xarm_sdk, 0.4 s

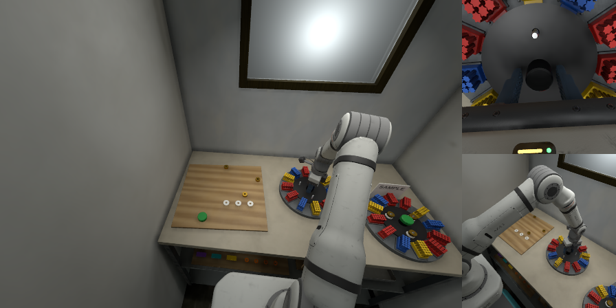R 618 -193 51, -1 0 -100, 87 -50 0, 48. Base. Camera 7 158 807, 73 7 -67, 10 -99 0
arm.set_servo_cartesian([618.2, -193.1, 51.4, -179.8, 0.3, 60.2])
arm.set_gripper_position(371)
base.move(0.0, 0.0, 0.0)

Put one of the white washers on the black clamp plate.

arm.set_servo_cartesian([618.3, -193.0, 64.1, -179.8, 0.3, 60.1])
